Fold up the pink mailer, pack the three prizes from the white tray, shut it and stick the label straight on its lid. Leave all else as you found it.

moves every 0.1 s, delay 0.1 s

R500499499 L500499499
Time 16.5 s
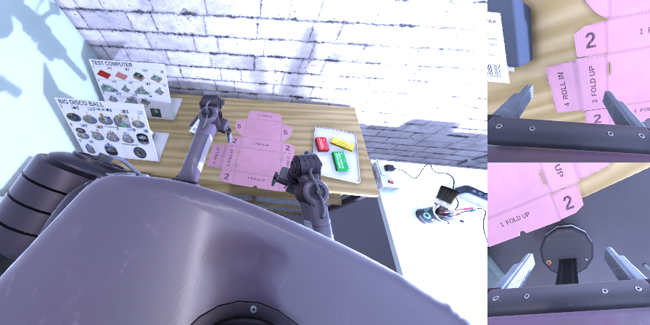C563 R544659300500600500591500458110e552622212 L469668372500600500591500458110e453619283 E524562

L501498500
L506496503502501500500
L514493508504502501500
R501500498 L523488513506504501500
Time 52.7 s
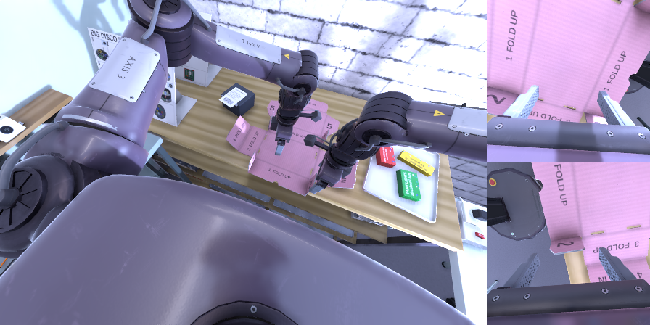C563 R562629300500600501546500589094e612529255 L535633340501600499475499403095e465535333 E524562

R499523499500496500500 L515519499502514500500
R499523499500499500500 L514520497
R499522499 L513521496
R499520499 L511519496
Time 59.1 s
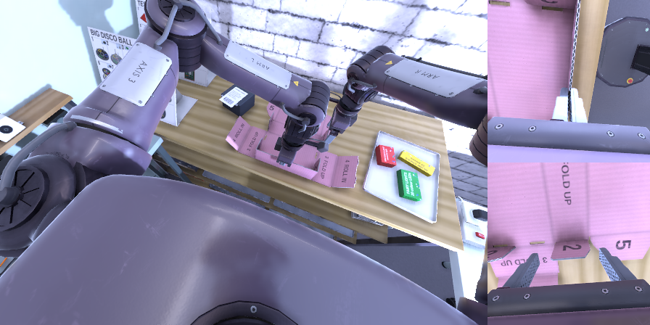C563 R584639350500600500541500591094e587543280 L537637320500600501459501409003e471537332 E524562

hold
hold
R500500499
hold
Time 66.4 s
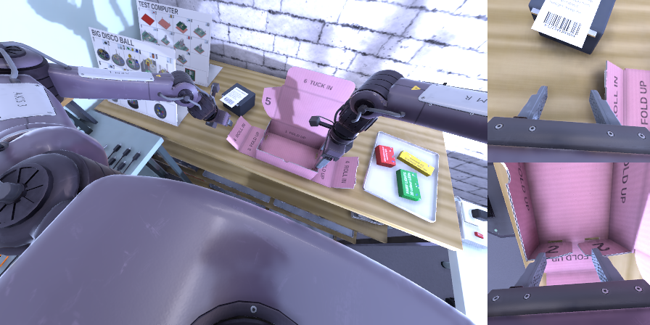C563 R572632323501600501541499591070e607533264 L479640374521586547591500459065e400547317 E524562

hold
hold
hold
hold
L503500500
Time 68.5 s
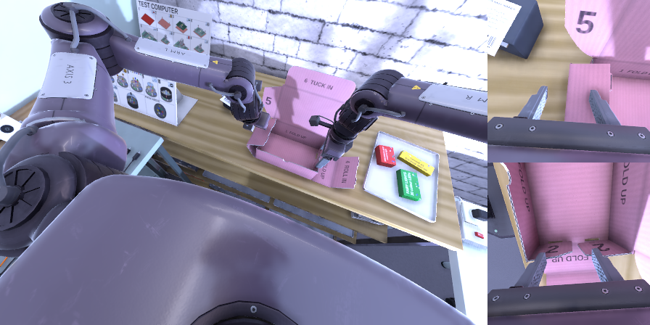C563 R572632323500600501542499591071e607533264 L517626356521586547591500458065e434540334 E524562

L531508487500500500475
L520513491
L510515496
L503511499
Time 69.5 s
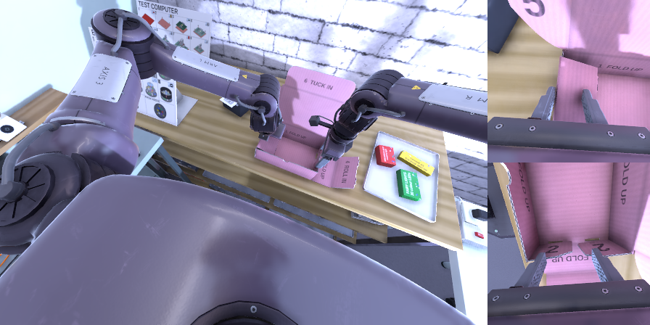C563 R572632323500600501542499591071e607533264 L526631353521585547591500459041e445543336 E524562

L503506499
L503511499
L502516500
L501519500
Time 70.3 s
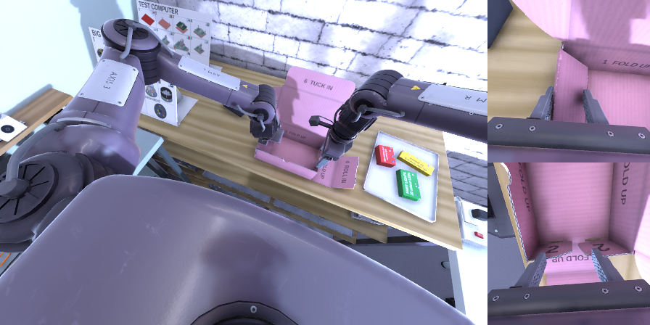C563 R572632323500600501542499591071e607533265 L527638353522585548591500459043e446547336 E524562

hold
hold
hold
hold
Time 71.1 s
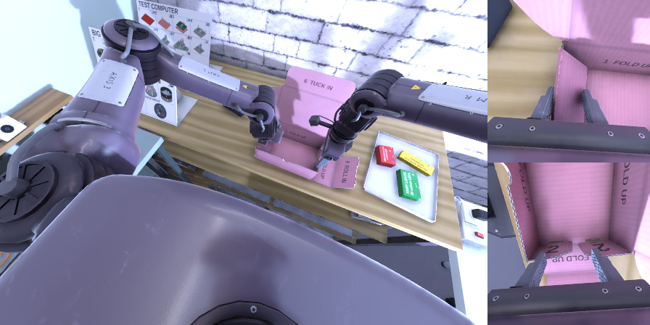C563 R572632323500600501541499591070e607533265 L526639353522585547591499459042e445547336 E524562

L491509503
L488509504
L486509505500500503490
L486508505500500503490
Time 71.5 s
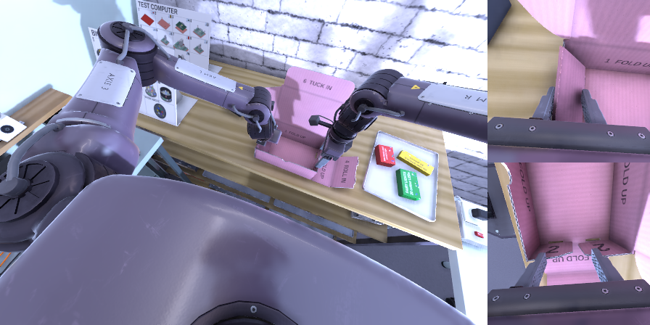C563 R571632323499600501541499591070e606533265 L525640354524585547591498458038e442548336 E524562

L488508505499499503490
hold
hold
L490506504501500503490
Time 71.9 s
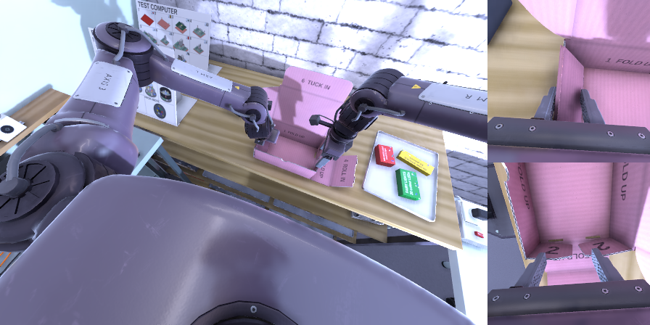C563 R571632323499600501542500591071e606533265 L524641354524585546591497458035e440548336 E524562

hold
L490505504500499503500
hold
L492505504500500503490
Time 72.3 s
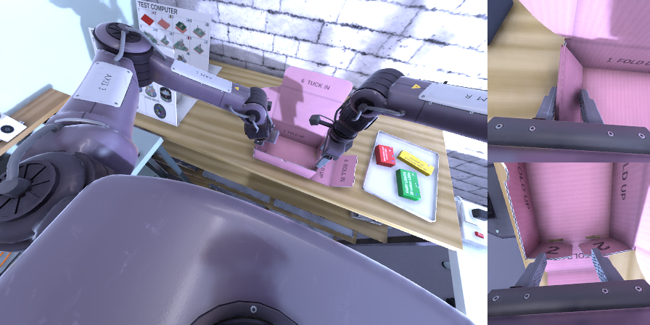C563 R571631323499600501542500591070e606533265 L523641354524585547591498458033e440548336 E524562

hold
L493504503500499502490
L493504503500499502490
L493504503500500502490
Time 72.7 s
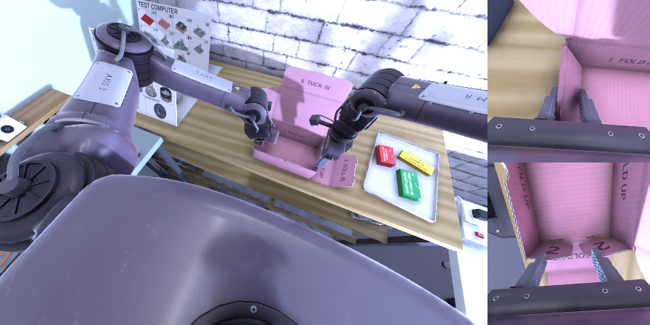C563 R571632323499600500542500591070e606533264 L523641354523585547591498458029e440548336 E524562

L493504503501500502490
L494503503501500502490
hold
L495503502500499502500
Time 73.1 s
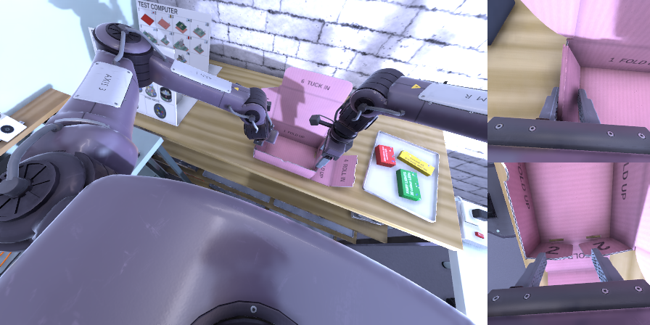C563 R571631323499600500542500591070e606533264 L523641354523585547591498458026e440548336 E524562

L495503502500499502490
hold
L496503502500500502490
L496505502500500502490
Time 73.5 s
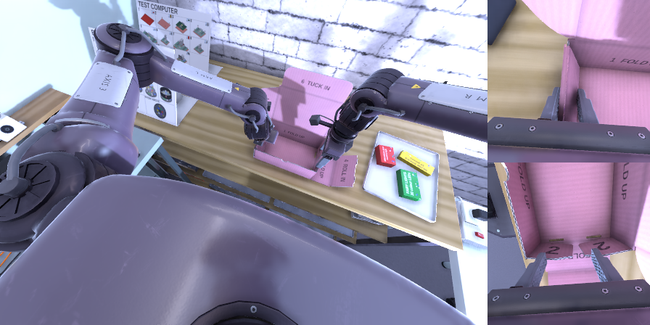C563 R571632323499600500542500591070e606533264 L523642354523585547591499458023e441548336 E524562

L496510502500500501490
L497515501e504504500
L497518501499500502490
L497520501499500503490
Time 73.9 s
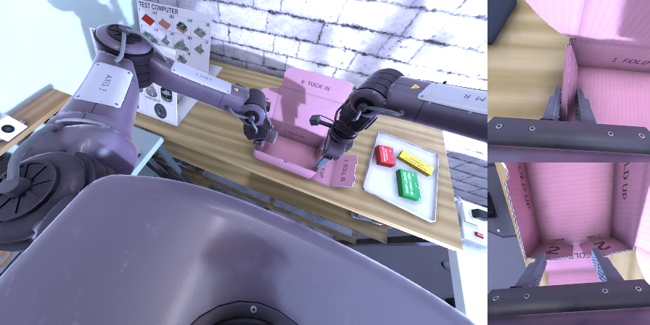C562 R572632323499600500542500591071e607533265 L523642355523585548591499458021e441549336 E524562

L498520500499500502491
L499519500
L499521500
L499522499
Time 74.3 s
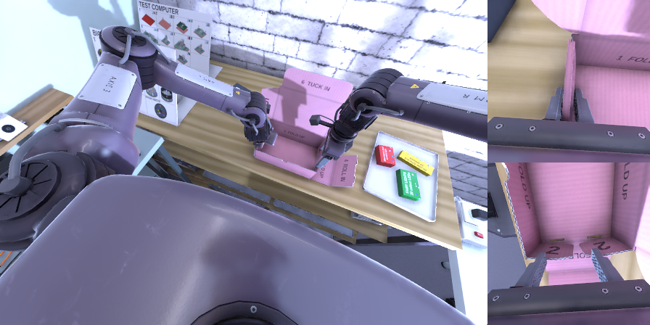C562 R572632324499600500542500591070e607533266 L523645356522585548591500459016e443550337 E524562

hold
L500520500
hold
hold
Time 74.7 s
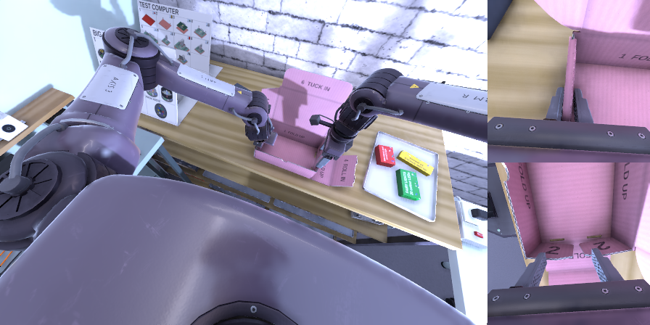C562 R572632324499600500542501591070e607533266 L522646356520586546591500459014e443550337 E524562

L501519501502501499492
hold
hold
L502521500502502498495
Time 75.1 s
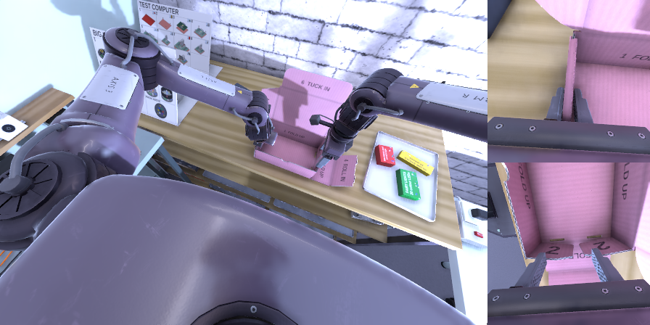C562 R572632324499600500542501591071e607533266 L522646356519587546592501460011e443550337 E524562

L503523500
hold
hold
L503522500
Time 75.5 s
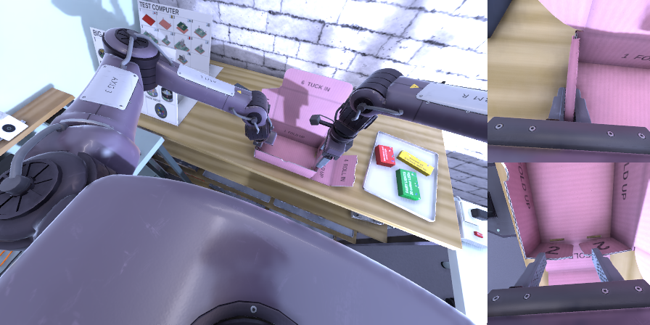C562 R572632324499600500542500591071e607533266 L522646356520587545592500460010e443551337 E524562

hold
hold
hold
hold
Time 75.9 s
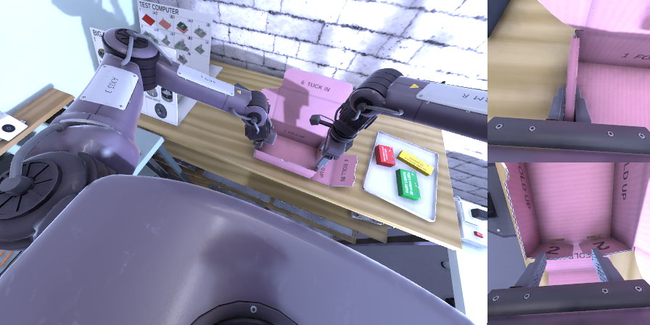C562 R572632324499600500542500591071e607533266 L522647356520587545591500460010e443551337 E524562

hold
L503523500
L503524500
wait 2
L501513501503501499495
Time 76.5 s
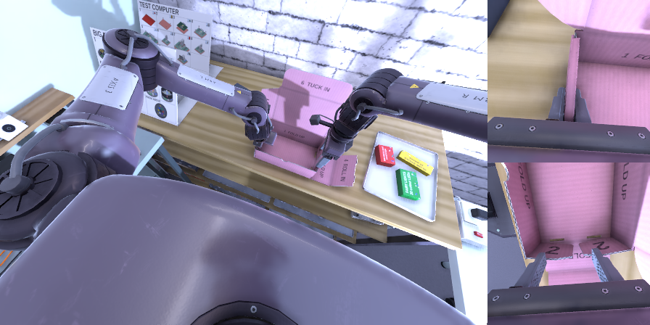C562 R572632324499600500542500591071e607533266 L522647356520587545591500460010e443551337 E524562

L500503501
L500501502e498497500
hold
L501502501504501498495
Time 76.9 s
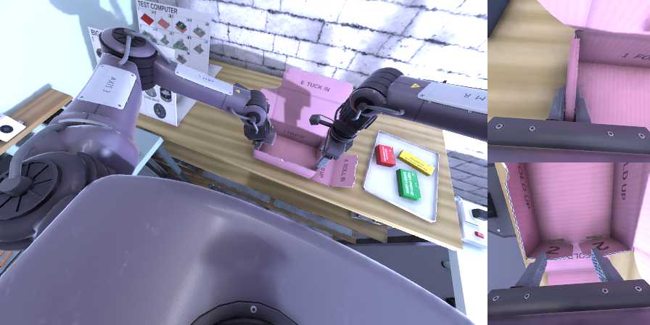C563 R572632323499600500542501591070e606533265 L521646355520587545591500459009e442549336 E524562

L501502501503501498495
L501505501503501499495
L501508501
L501511501
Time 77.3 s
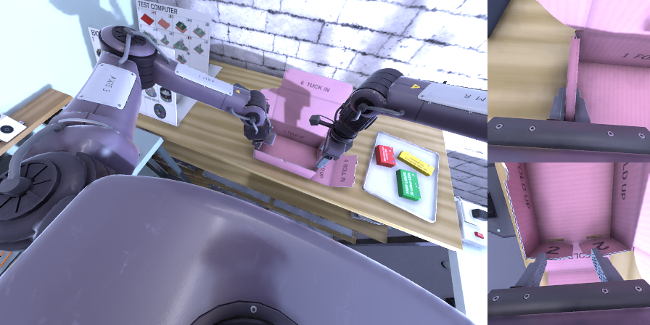C563 R572632323499600500542501591070e606533265 L521646355520587545591500459009e442550336 E524562

L501514501
L500517501
L500519501
L500520501
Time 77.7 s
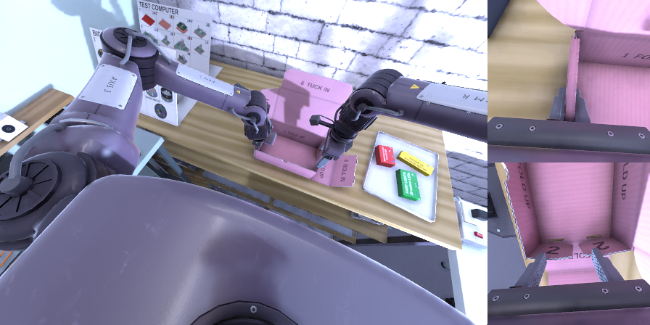C562 R572632324499600500542500591071e607533266 L522647356520587545591500459009e442550337 E524562

hold
hold
hold
hold
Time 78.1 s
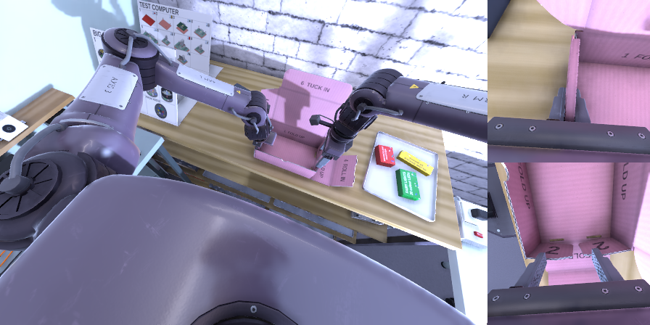C562 R572632324499600500542501591071e607533266 L522647356520587545591500459009e443551337 E524562

hold
hold
hold
hold
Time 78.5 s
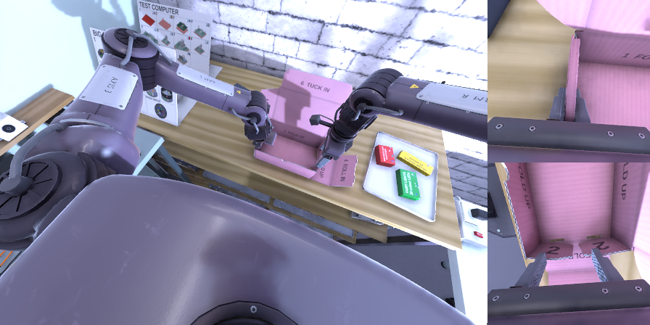C562 R572632324499600500542501591071e607533266 L522647356520587545591500459009e443551337 E524562

L501501501500500500500
hold
hold
hold
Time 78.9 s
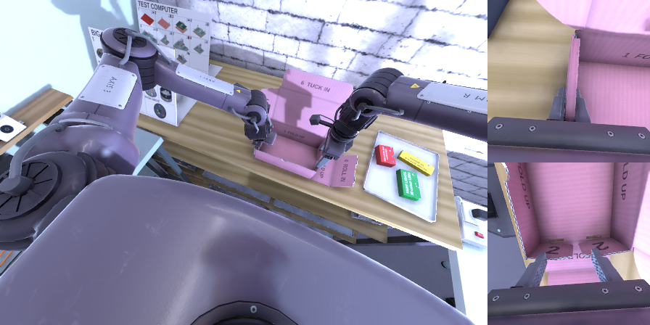C563 R572632323499600499542501591069e606533264 L521646355520588544591500459009e442550335 E524562

L500499499500500500500
hold
hold
hold
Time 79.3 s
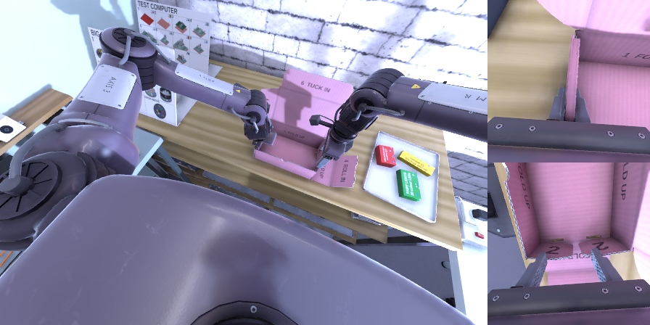C563 R572632322499600500542501591069e606533264 L521646354520588544591500459009e441550335 E524562

hold
L500500499500500500509
hold
L501505500501500499500
L501515501503500498500
L500520501504500498500
L499522501
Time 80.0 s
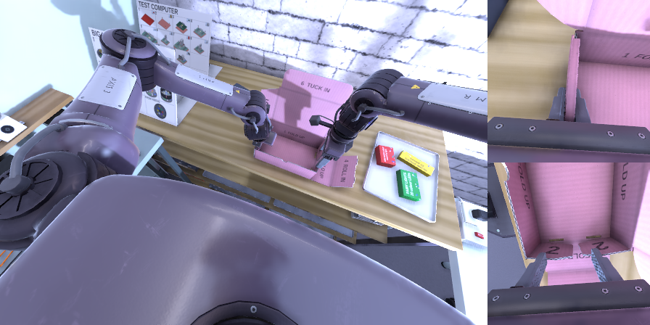C562 R572632323500600500542500591070e607533265 L522647355520587544591500459010e442551336 E524562

L499522501
hold
hold
hold
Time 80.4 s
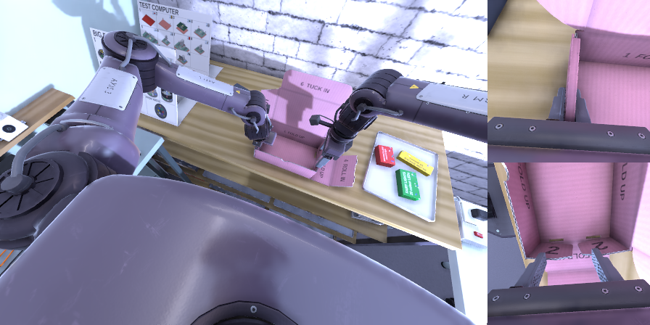C562 R572632324499600500542500591071e606533266 L522647356520588544591500459010e442552337 E524562

hold
R500510499
R499508505 L500517501
R498504511 L500514501
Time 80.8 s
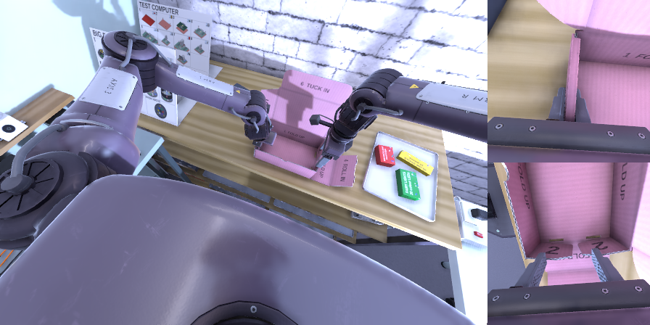C562 R572632324499600500542500591070e606533267 L521647356520588544591500459010e442552337 E524562

R499494513 L501510501
R503485508502502500495 L501507500505501498500
R514485495505512501500 L501507500
R527491484508522503500
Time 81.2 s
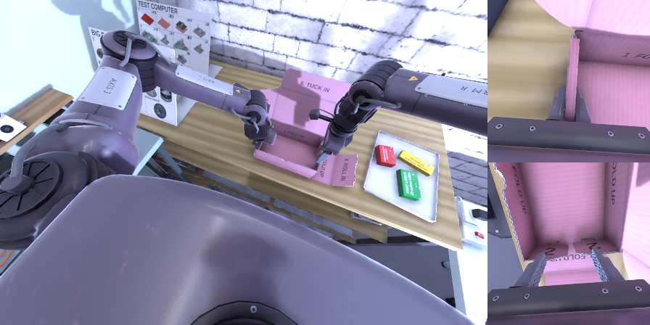C563 R572627326500600502545499589072e608531262 L521646354520587545591500459010e441551335 E524562

R534496480510526504500
R535498481511527504500
R534498482510528504500e525507452 L500508500
R533498483510527504500e519508454
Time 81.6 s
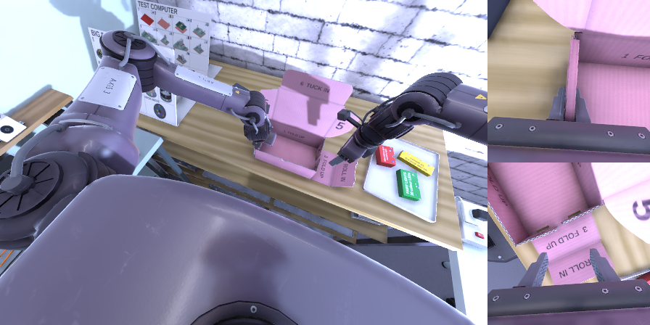C563 R587626318498598518577490563065e621535241 L521647355520587545591500459010e440551335 E524562

R533498483510527504500e515510454
R533498483510527504500
R533497483510527504500
R533499483509527504500
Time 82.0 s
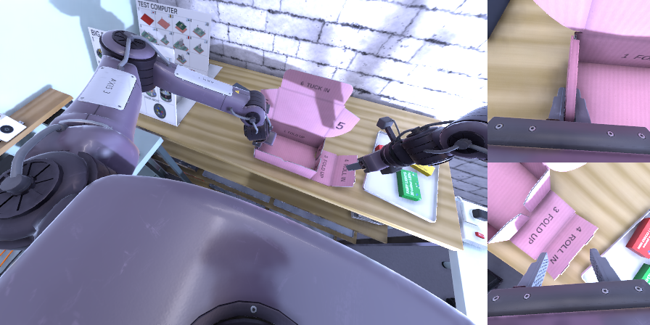C563 R602624311503594533596489524065e627539219 L521646355520587545591500459010e440551336 E524562

R533503485509527504500
R530509490510527504500
R520521500510527503500
R509531509509525503500e501507511
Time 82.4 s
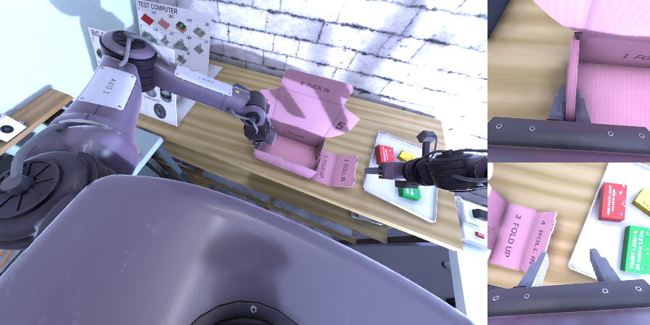C563 R616627305513589544598495481065e627545207 L521646355520587545591500459010e440551336 E524562

R503535514507518502500e502506522
R501533514504509501500e502507524
R499520508501503500500 Le502503500
R498506503
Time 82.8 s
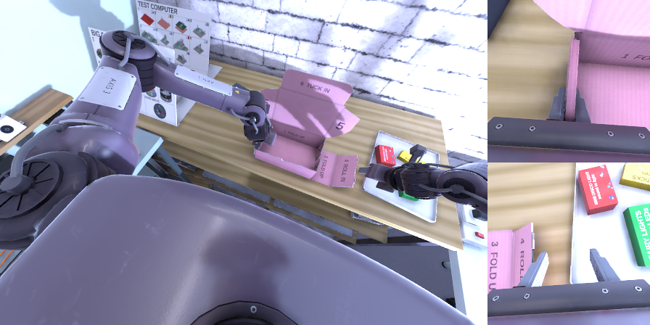C563 R618641310521586547591500458065e627547215 L521646355520587545591500459010e441551335 E524562

hold
R499500500
R498499501
R489495505
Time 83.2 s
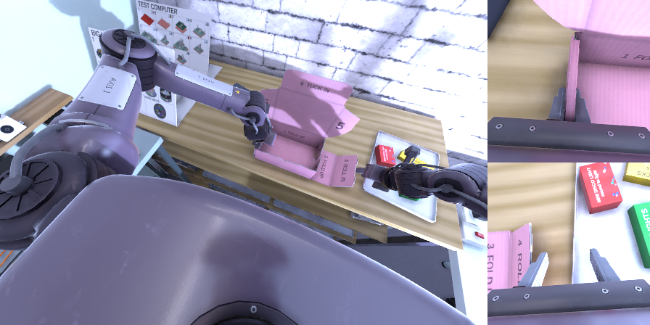C563 R617642311522586547591500459065e627547215 L521646355520587545591500459010e441551336 E524562

R478492510
R472492513500500500500
R467495514
R470492513
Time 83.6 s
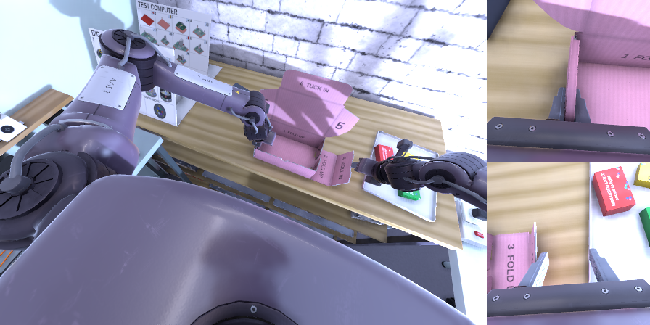C563 R607637316521585548591501458064e627546223 L521646356520587545591500459010e441551336 E524562

R474486511
R472479512e494490528
R467475514e491486533
R464480515
